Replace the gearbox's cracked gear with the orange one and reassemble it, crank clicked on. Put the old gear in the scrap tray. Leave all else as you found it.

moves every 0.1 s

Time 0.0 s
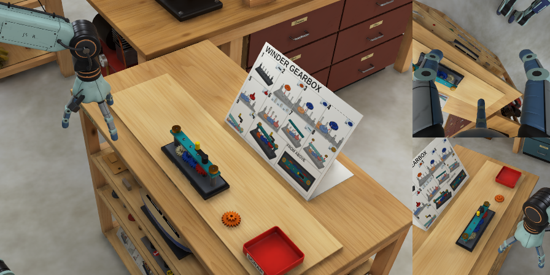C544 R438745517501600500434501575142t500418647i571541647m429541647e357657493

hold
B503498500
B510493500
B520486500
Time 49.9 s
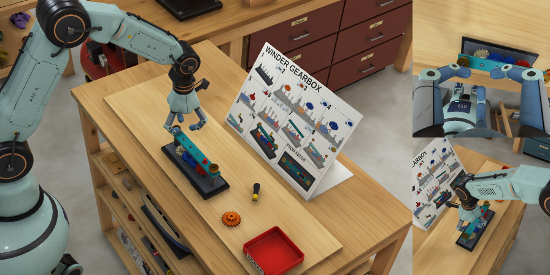C544 R494775543500600500517500402037t500472633i522513632m478513633e429665511

R490501516499551500500
R490502514500551500500
R491503512500551500500
R493504510500546500500
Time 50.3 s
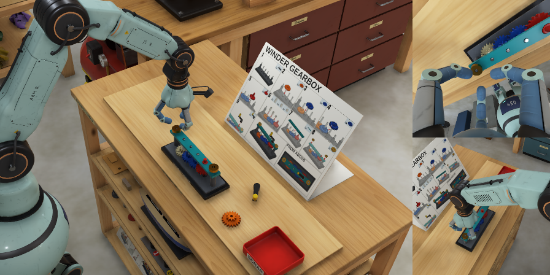C544 R490776549500600500445500417035t500474632i522513632m478513633e428665513

R495508507500536500500
R498514504500519500500
R499519502500506500500
R500519500
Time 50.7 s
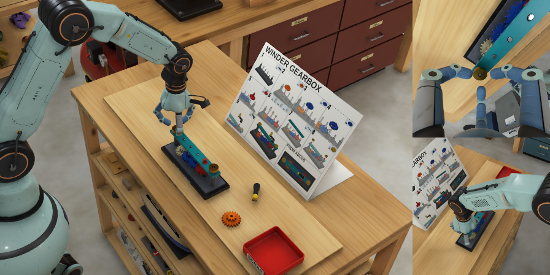C544 R489783551500600500425500433035t500474632i522513632m478513633e430667515

R500515500
R500508500
hold
R500500500
hold
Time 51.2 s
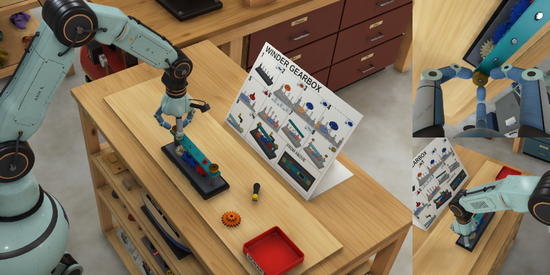C544 R490786551500600500426500433035t500474632i522513632m478513633e431668516

R500500500500499500500t500504500i496497500m504497500
R500500501500498500500
R500500502500497500500t500504500i496497500m505497500
R500500501500497500500t500503500i496498500m504498500
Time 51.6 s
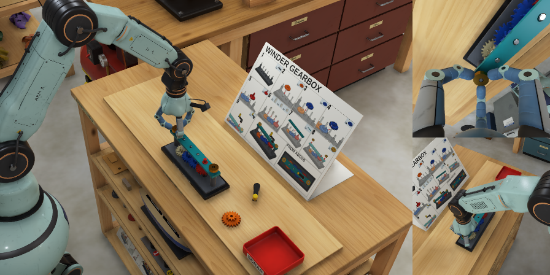C544 R489786551500600500428500431026t500479633i518510632m481511633e431669516

R500500500500490500500t500503500m500500499
R501500500500469500500t500499499i498499499m503499498
R501501500500449500500t500501498i496497497m506497496
R500500500501442500500t500503497i493495495m509495495
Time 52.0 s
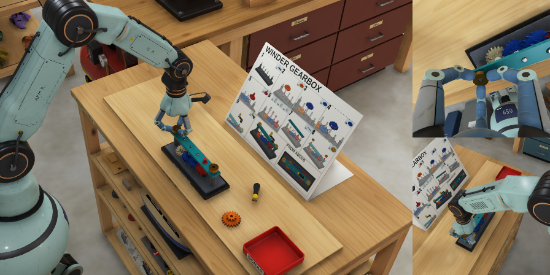C544 R490786551500600500464500407024t500479632i516510632m482510632e431669517

R500500500501442500500t500505497i492495494m510495494
R500500500500442500500t500505497i492495494m510496494
R500500500500441500500
R500500500500441501500
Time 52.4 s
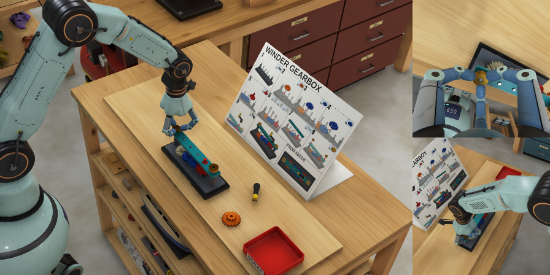C544 R490786551500600500559500419022t500480631i516509631m483508631e431669516

R500500500500442500500
R499500500501441500500
R499500499501442500500
R499500499500442500500
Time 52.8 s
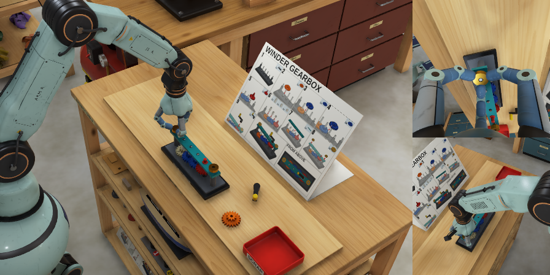C544 R490786551501600500600499495022t500480631i516509631m484509631e431668516

R499500499500441500500m509496495
R499500499500441501500
R499500499500441501500
R499500499500441500500i490496495
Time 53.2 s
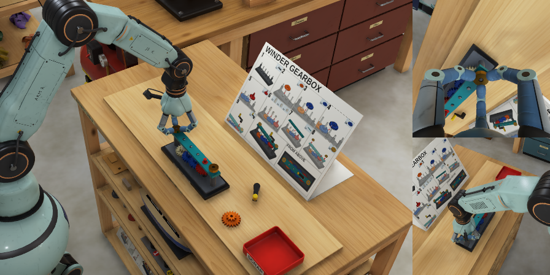C544 R489786552500600500574500567022t500480631i516509631m484509631e431669516

R499500499501441500500
R499500499500442500500i490496494
R500500499500441500500i491495494
R500500499500441500500
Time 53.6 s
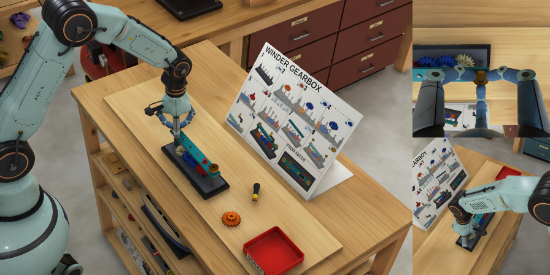C544 R489786551500600500483500599022t500480631i516509632m484509632e431668516

R500500499500442500500
R500500499500441500500
R500500499500441500500
R501500499500442500500
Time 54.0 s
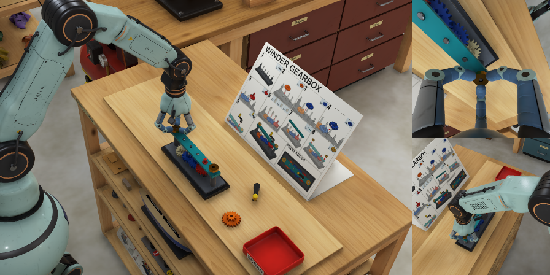C544 R489786551500600500419500558022t500480631i516509632m484509632e431668516

R501500500501441500500
R501500500501441500500
R501500500500448500500
R501500500500470500500
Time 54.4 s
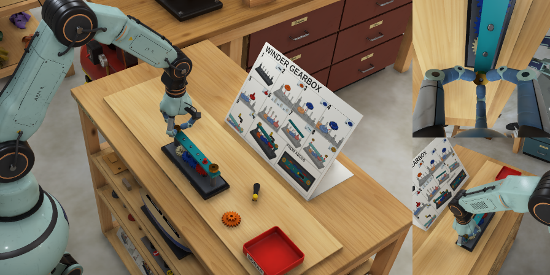C544 R489786551500600500404500472022t500480631i516509632m484509632e431668516

R501500500500491500500
Rt500504498
Rm510495494
R501500500500500500500t500503498i494497496m506497496
R501500500500497500500t500501499i498499499m502499499
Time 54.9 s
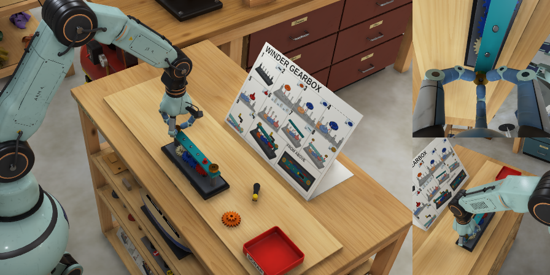C544 R489786551500600500405500469022t500480631i516509632m484509632e431668516

R501500500500503500500t500498500i501501500m499501500
R500500500500527500500t500496500i503502500m497502500
R500500500500549500500t500496500i504502500m497502500
R500500500500557500500
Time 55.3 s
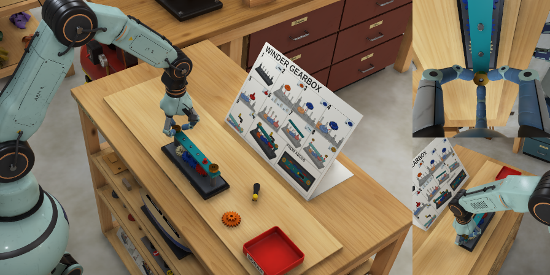C544 R489786551500600500400500505028t500477631i518511632m481511632e431668516

R500500500499558500500
R499500500499559500500t500499501i502501500m499501500
R499501500500559500500m499501500
R500501500500559500500t500499501
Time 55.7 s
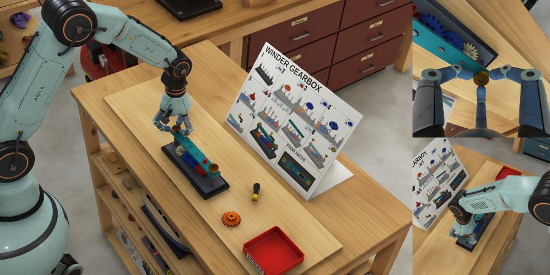C544 R489786551500600500433500574032t500476631i521512632m479512632e431668516

R500500500500559500500t500500501i501500501
R500500500500559500500t500500501
R500500500499559500500
R500500500499558501500
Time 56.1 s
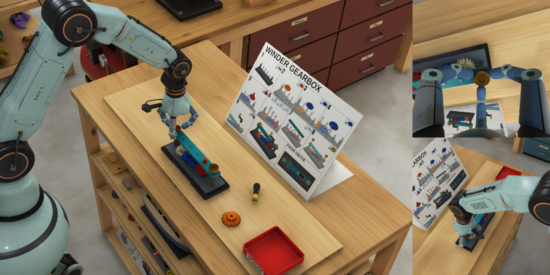C544 R489786551500600500527500596034t500475633i522513633m479512632e431668516

R500500500500559500500
R500500500500559500500
R500500500500558500500
R501500500500560500500
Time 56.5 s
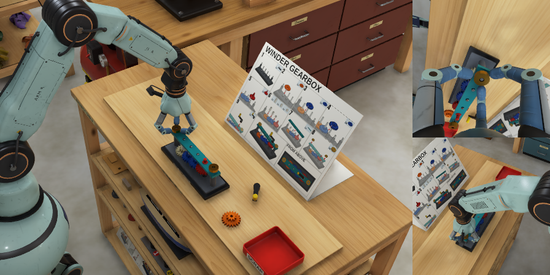C544 R489786551500600500592500539034t500475633i522513633m479512632e431668516

R500500500499559500500
R500500500499559500500
R501500501500559500500
R501500500500559500500
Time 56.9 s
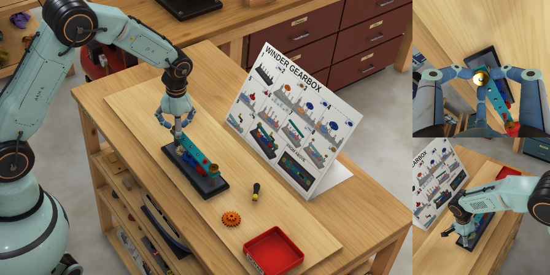C544 R490786551500600500588500452034t500475633i522513633m479512632e431669516

R500500500499559500500t500505500i495497500m504498501
R500500500499559499500
R500500500500552499500t500504500i495497500m504497500
R500500500500533500500t500500499i499499499m501499499
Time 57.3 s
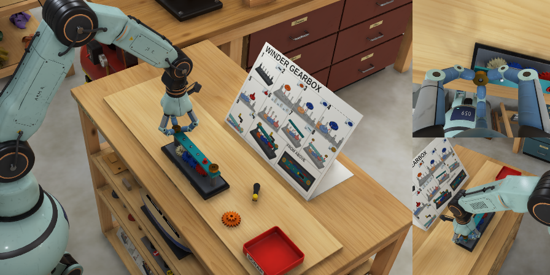C544 R490786551500600500521500402025t500479633i518510633m482511633e431668516

R500500500500506500500t500502498i496498497m504497497
R500500500500474500500t500505496i492496494m508495494
R500500500500451500500i493497495m507496495
R500500500500442500500t500504498i495497496m506497496
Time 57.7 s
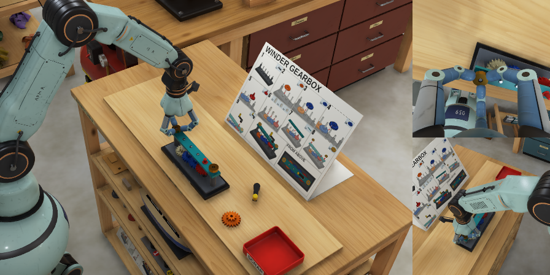C544 R490786551500600500538500407022t500480631i516509631m483509631e431669517

R499499500501441500500i494496496m507497496
R499499500501442500500t500505497m508496495
R499500499500441500500i493495495
R499500499500440500500
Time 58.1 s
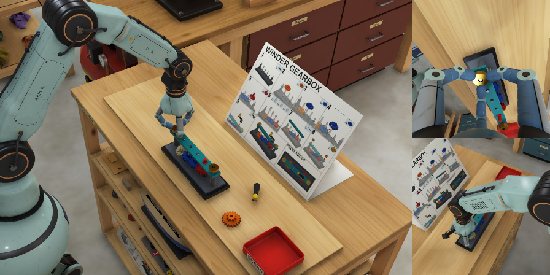C544 R490786551500600500596500471022t500480631i516509631m484510631e431668516

R499499499500441501500
R499499499500442501500
R499499499501441500500
R499499498501441500500
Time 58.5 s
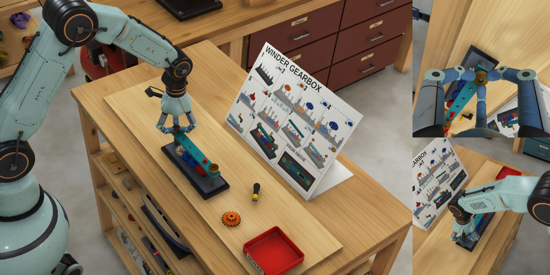C544 R489786552500600500575500567022t500480631i516509631m484510631e431668516

R499499498500442500500
R500499499500441500500m507495495
R500499499500441500500
R500499499501442500500
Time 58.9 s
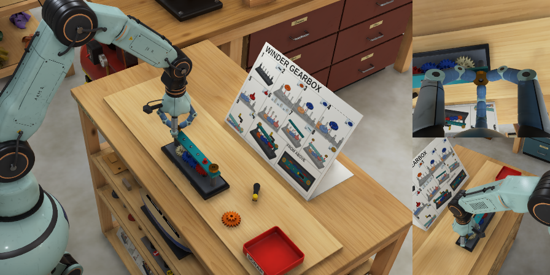C544 R489786551500600500506500600022t500481631i516509631m484510631e431668516

R500499499501441500500
R501499499500441500500
R501499499500441500500
R501499499500440500500
